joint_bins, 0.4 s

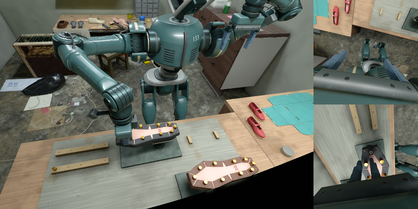R joints 115 55 -114 93 -76 86 -55, 487 -315 1052, 1 0 -100, -100 1 -1, 22. L joints 152 51 -99 120 -36 104 -107, 245 187 1261, 0 0 -100, 0 -100 0, 110. Torso joints 421. Base. Camera 775 -298 1541, -65 20 -73, 22 97 7

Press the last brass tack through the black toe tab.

130 146 130 109 123 141 94 52 128 128 128 128 128 128 128 255 128 128 128 128
